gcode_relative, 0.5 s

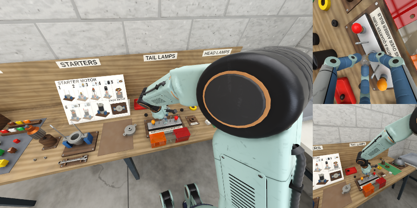R 462 49 100, 23 -42 -88, -44 76 -48, 18, tips 0 -16 145, 15 8 145, -16 10 145. Base. Camera 62 192 615, 71 -16 -69, -22 -98 0

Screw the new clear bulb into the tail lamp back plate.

G91 G1 X-0.1 Y0.4 Z-8.3 A0.0 B0.0 C0.0 S3.6
